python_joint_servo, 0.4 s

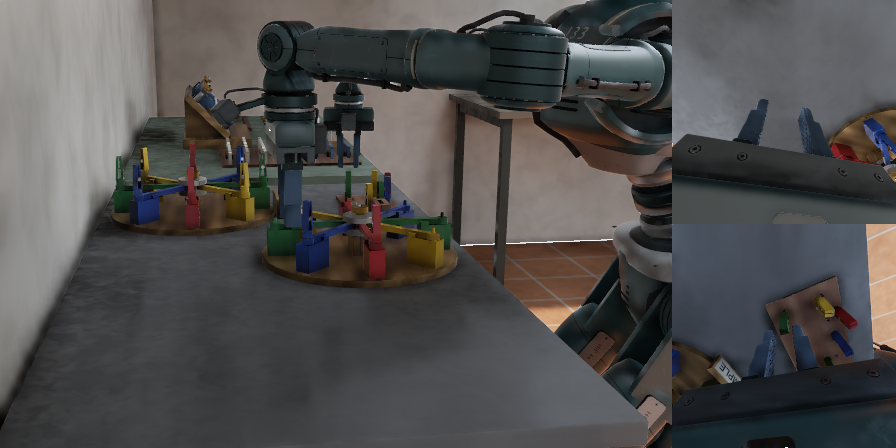R joints 85 69 -91 68 -90 84 -93, 477 -537 89, 0 0 -100, -100 -4 0, 23. L joints 97 51 -94 85 -86 92 -131, 520 303 170, 1 0 -100, 24 -97 0, 40. Torso joints 367. Base. Camera 406 1376 427, 5 -97 -24, -100 -5 0
right.servo_j([1.476, 1.205, -1.585, 1.186, -1.563, 1.463, -1.628])
right.gripper.move(0.023)
left.servo_j([1.694, 0.883, -1.638, 1.487, -1.500, 1.602, -2.294])
left.gripper.move(0.040)
torso.move(0.367)
base.move(0.000, 0.000, 0.000)

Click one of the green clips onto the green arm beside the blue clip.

right.servo_j([1.452, 1.197, -1.621, 1.178, -1.549, 1.406, -1.597])
left.servo_j([1.698, 0.882, -1.637, 1.486, -1.498, 1.607, -2.294])
torso.move(0.365)
